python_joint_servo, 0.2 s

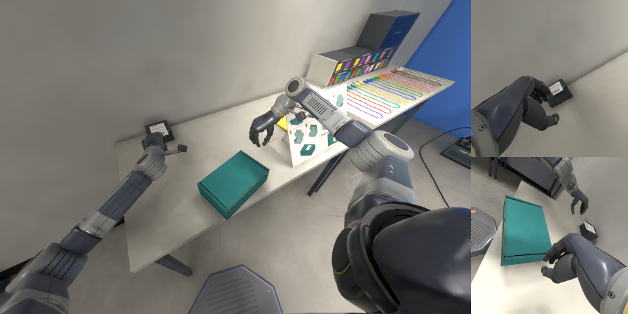R joints 45 82 -77 57 112 -89 -73, 551 -244 937, -4 1 -100, 6 100 1, 10, tips 15 31 125, 21 55 126, 4 57 125, -13 58 122, -28 65 110. L joints 37 51 -77 87 -10 -56 73, 674 156 907, 56 -2 -83, -81 -21 -54, 37, tips 15 -21 124, 21 -73 125, 4 -73 125, -12 -73 122, -27 -75 109. Torso joints 531. Base. Camera 111 -20 1390, 64 -17 -75, -25 -97 0
right.servo_j([0.787, 1.428, -1.335, 1.003, 1.961, -1.548, -1.283])
right.gripper.move(0.010)
right.move_thumb(0.015, 0.031, 0.125)
right.move_index(0.021, 0.055, 0.126)
right.move_middle(0.004, 0.057, 0.125)
right.move_ring(-0.013, 0.058, 0.122)
right.move_little(-0.028, 0.065, 0.110)
left.servo_j([0.640, 0.898, -1.346, 1.520, -0.169, -0.978, 1.280])
left.gripper.move(0.037)
left.move_thumb(0.015, -0.021, 0.124)
left.move_index(0.021, -0.073, 0.125)
left.move_middle(0.004, -0.073, 0.125)
left.move_ring(-0.012, -0.073, 0.122)
left.move_little(-0.027, -0.075, 0.109)
torso.move(0.531)
base.move(0.000, 0.000, 0.000)

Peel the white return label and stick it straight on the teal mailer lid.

right.servo_j([0.792, 1.431, -1.338, 1.012, 1.955, -1.541, -1.276])
right.gripper.move(0.001)
right.move_thumb(0.015, 0.036, 0.125)
right.move_index(0.021, 0.050, 0.126)
right.move_middle(0.004, 0.052, 0.125)
right.move_ring(-0.013, 0.053, 0.122)
right.move_little(-0.028, 0.059, 0.110)
left.servo_j([0.455, 0.931, -1.314, 1.239, -0.491, -0.965, 1.475])
left.move_thumb(0.015, -0.022, 0.124)
left.move_index(0.021, -0.072, 0.125)
left.move_middle(0.004, -0.072, 0.125)
